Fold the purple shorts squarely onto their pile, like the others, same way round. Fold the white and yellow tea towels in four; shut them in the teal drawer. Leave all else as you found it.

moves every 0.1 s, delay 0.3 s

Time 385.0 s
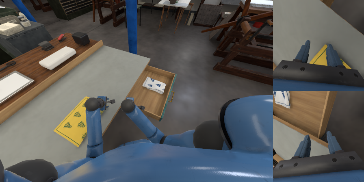C555 R491660331502587549496549413047e544649258 L443660333503587550496550413047e447649235 E489555

R476500499497504501500 L477501505496504501500
R473501498496505501500 L473501505496505501500
R472501498496505501500 L473500506496505501500
R473500498496505501497 L473500507496505501497
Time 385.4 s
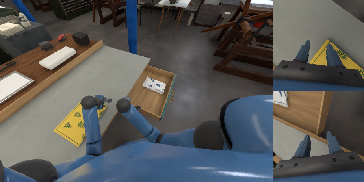C555 R485660330504588547493547412047e540648261 L437660334504588547492547412047e446649238 E489555

R473500498496505501500 L474501507496505501500
R473500500497505501500 L474501507496504501500
R474501500496505500500 L475500507496504501500
R474501500496504501500 L475500507496505501500
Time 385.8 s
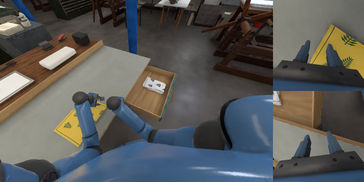C555 R473660329506591541485542410047e530645267 L425661337507591541485541410047e442648247 E489555

R474500501497504501500 L476501507496505501500
R474501501496505501500 L476501508495504501500
R473502501494504502500 L475501508494504502500
R472503501493504503500 L475503509494504503500
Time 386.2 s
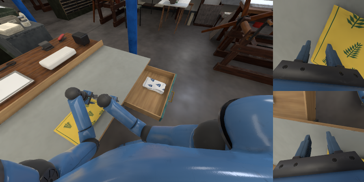C555 R461661329508593535478536410044e520641271 L414661341508594534478535409044e437646255 E489555

R472504502492504503500 L475505510493504503500
R472506502492504503500 L475506510493504502500
R474507501493504503500 L476507510493504502500
R476508501493503503500 L478508509493504503497
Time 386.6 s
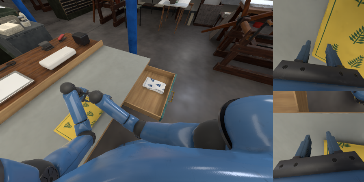C555 R449662330508596526471527408044e510635276 L403662344507597525471526408044e431642264 E489555

R480508501492503503500 L482507508493504503500
R484508501492504504500 L485508507493503503500
R487509501493503504500 L488509506494502503500
R490509501494501503500 L492509504494502503500
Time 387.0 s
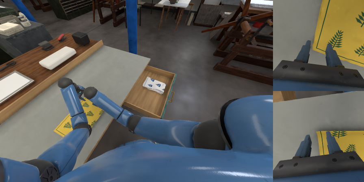C555 R437666331506599514465515408044e502627282 L392666349506599513464514408043e425636273 E489555

R493507501495501502500 L495507503495501503500
R496506501496501502500 L496506502496500502500
R498504501 L498504501498500501500
R499502501499500501500 L500502500499501501500
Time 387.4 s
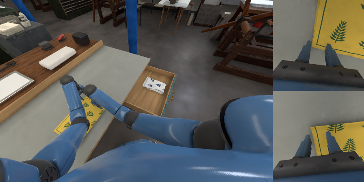C555 R432670331502600503461504408044e498623286 L388670351502600503461504408041e422631280 E489555

hold
L500500500500500500500
hold
hold
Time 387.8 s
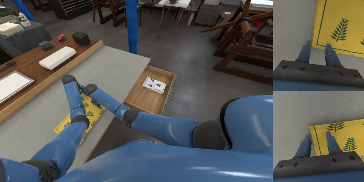C555 R431672332500600500460500408044e497621288 L387672352500600500460500408041e422630282 E489555

hold
R501501499 L500500499
R501502499 L501501499
R501503499499500500500 L501503499
R501503499 L501503499
R501503499 L501503499499500500500
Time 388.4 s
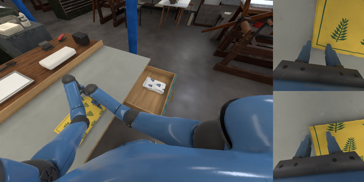C555 R431672332500600500460500408044e498621288 L387672351500600500460500408041e422630282 E489555

R502503499 L501503500
R502503499500501501500 L501503500
R502503499 L501503499500501501500
R501503499499500500500 L501503499
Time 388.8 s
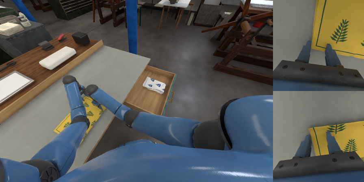C555 R431673331500600499460499408044e498622288 L387673351500600499460499408041e422630281 E489555

R501502499 L501502499
R501501500500500500497
L500500500
R500500500
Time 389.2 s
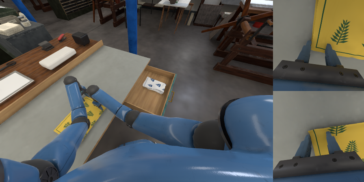C555 R432675331499600498460498409044e499623288 L387675351499600499459499409041e422630281 E489555

hold
hold
hold
hold
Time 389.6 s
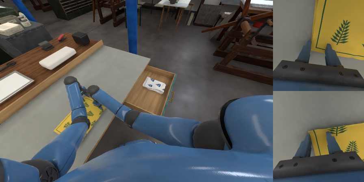C555 R432675331499600499460498409042e499623288 L387675351499600499459499409041e422630281 E489555

R500500499 L500500500
R500502499 L500502500
R500503500 L500503500
R500503500 L501504499
R500504500 L500504499
L500505500
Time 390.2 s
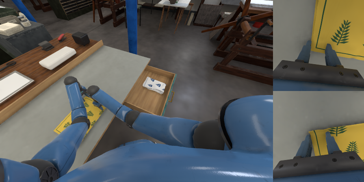C555 R432676331499600499460499409041e499623287 L387676351499600499459499409041e422630281 E489555

hold
hold
L500504500
hold
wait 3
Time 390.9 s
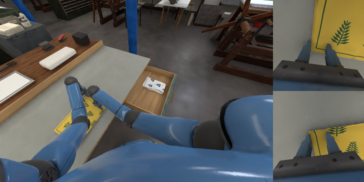C555 R432676331499600499460499409041e498623288 L387676351499600499459499409041e422631281 E489555

R500504500499500500495 L500504500499500499495
hold
L500505500
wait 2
L500504500
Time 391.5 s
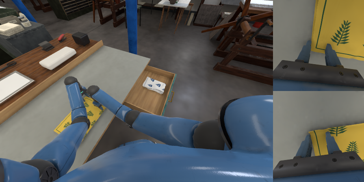C555 R432676331499600499460498409037e498623288 L387676351499600499459499409038e422630282 E489555

R500504499500500500496 L500504499500500500496
L499504498
R500504498499500499495 L499505497499500500495
R499504497 L499505497
R499504497500500500496 L499504498500500499496
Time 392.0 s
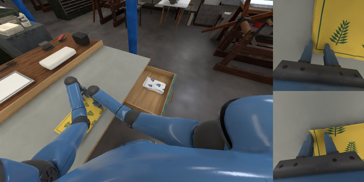C555 R432676331499600499460499409032e499623288 L387676351499600499459499409033e422630281 E489555

R499504497 L499504497
R499504497499500500496 L499505497499500500496
R499504497 L498505497
R500504498500500499495 L498504497500500499496
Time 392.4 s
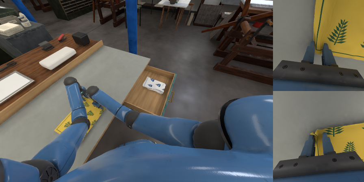C555 R431676330499600499459499409024e498623287 L387676351499600499459499409024e422631281 E489555

R500504497 L498504497
R500504497500500500496 L499504497499500500496
R499504497 L499505496
R499504498499500499496 L499504497500500500497
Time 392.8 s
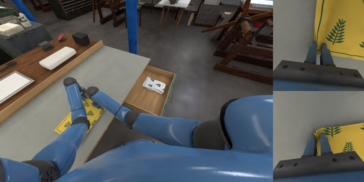C555 R431676329499600499459499409015e498623287 L386676349499600499459499409016e422631280 E489555

R499504498 L498504497
R499504497499500500496 L498505497500499499497
R499504496 L498505496
R500504497500500499500
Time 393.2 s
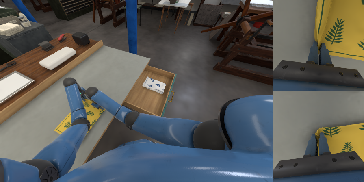C555 R430676328499600499459499409010e498623286 L386676349499600499459499409010e422632279 E489555

R500504497 L499504497
L499505497
hold
R500504499
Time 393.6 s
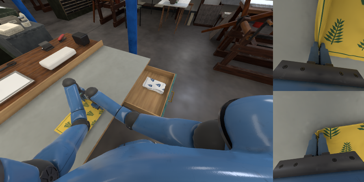C555 R430675328499600499459499409007e498623286 L386676348499600500460499408008e422632279 E489555

L499504499
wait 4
R500503499
L499503499
hold
hold
R500503499499500500490
hold
hold
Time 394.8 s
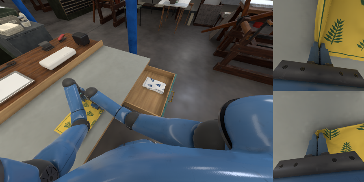C555 R430675327499600499459499409006e498623286 L386676347499600499460499408008e422632278 E489555

hold
hold
hold
hold
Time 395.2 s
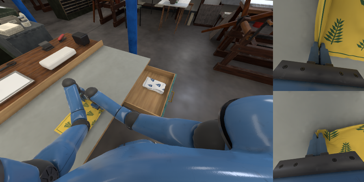C555 R430675327499600498459498409003e498623286 L386676347499600499460499408008e422632278 E489555

hold
R500501500501500499500 L499502499
R500500500 L499500499
R500496499502499499500 L499496499501500499500
R500492499503499499500 L499492499503501499500
R500488499504500498500 L500488499504501498500
R500486499505500498500 L500486498504500498500
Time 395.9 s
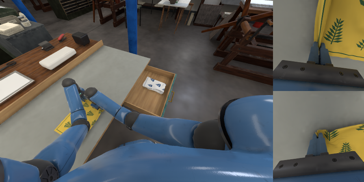C555 R430675327500600500459500409003e498623285 L386675347500600499460499408008e422632278 E489555

R499486498505500498500 L499486497505500498500
R499488497505500498500 L499487497505500498500
R498487498506500498500 L499488497505500497500
R498488497506499499500 L499488497505500497500
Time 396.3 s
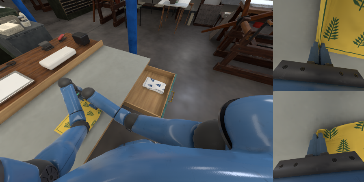C555 R430670326502600505460506409003e498624284 L385671346502600504459505409008e422633276 E489555

R498488496506499499500 L498488497505500498500
R500490496505500498500 L498488497505500498500
R499492496504500499500 L499491496504500498500
R499493497504500499500 L499494497503500498500
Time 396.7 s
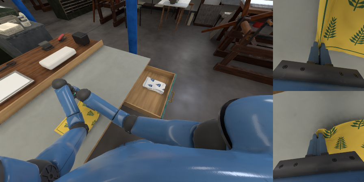C555 R429664325504599515461515409003e496624281 L385665345506599513460515410008e421634274 E489555

R500496498503500499500 L499496498502500499500
R500498499 L500497499
R500499500501500500500
R500499500
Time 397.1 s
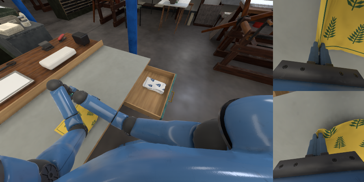C555 R429661324506598521461522411003e495624279 L384661344509598519460521411008e420635272 E489555

hold
hold
R501499500 L500499501501500500500
R501498502501500499500 L501498502502500499500
R502497504503499499500 L502497503503499499500
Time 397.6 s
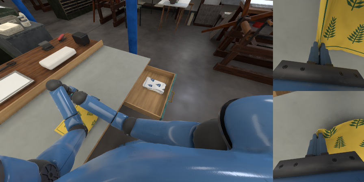C555 R429660323506597522461523411003e495624278 L384661343509598519460521411008e420635271 E489555

R504495505504499499500 L502495504504499499500
R506492507506499499500 L504492506505499498500
R507490508507499498500 L505491507506499497500
R507490509507499498500 L506490507507499497500
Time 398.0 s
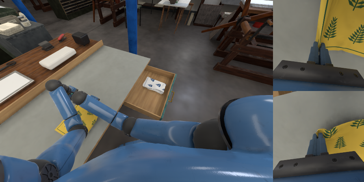C555 R429659325507597525462526411003e495624278 L385660345510597523461525411008e420636271 E489555

R507489509507499498500 L506489507507499497500
R507488509508498498500 L506489507507499497500
R508488509508498498500 L507488507507499497500
R508487509507499498500 L507488507506499498500
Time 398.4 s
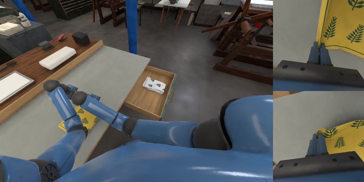C555 R432655328509593534464535414003e496625277 L387655348513594532463535414008e420636270 E489555

R508487508507499498500 L507487506506499498500
R508487508507499498500 L507487505507499497500
R508486507507499498500 L507486505507499497500
R509485507507498498500 L508485505507499497500
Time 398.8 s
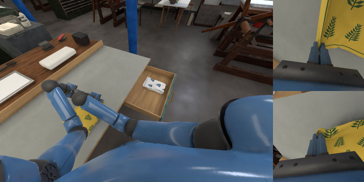C555 R436650332510589545467545417003e498627276 L390650351516590541466545417008e420637269 E489555

R509484507507497498500 L508485504507499498500
R509483507507498498500 L508484504507498498500
R509483506507498498500 L508482504507498498500
R509482506507497499500 L508482503506498498500
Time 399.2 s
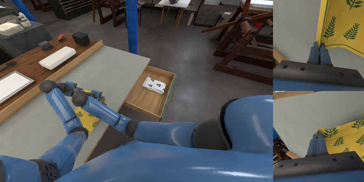C555 R439643336511583554470555422003e499628275 L393644353520584551470555422008e421637268 E489555

R509481506507497499500 L508481503506498497500
R510480506507498498500 L509480504507498497500
R511480506507498498500 L509479503507498498500
R511480506507497498500 L510479502506498498500
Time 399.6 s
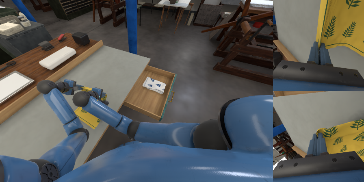C555 R443635339510577563475563427003e501630274 L397636355520578560474563427008e422638267 E489555

R511480506507497499500 L510479502506498498500
R511481505507498499500 L510480502507498498500
R511482505506498498500 L511481502507498498500
R511482504506498498500 L511481501506498498500
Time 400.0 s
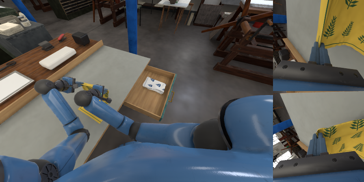C555 R447628341509571570479570432003e503631274 L400628356521571567478570432005e422638267 E489555

R512483504506497499500 L511482500506498498500
R513484504505497499500 L512484500505498498500
R513484504504498499500 L513484499503498499500
R514484503503498499500 L513483499502498500500
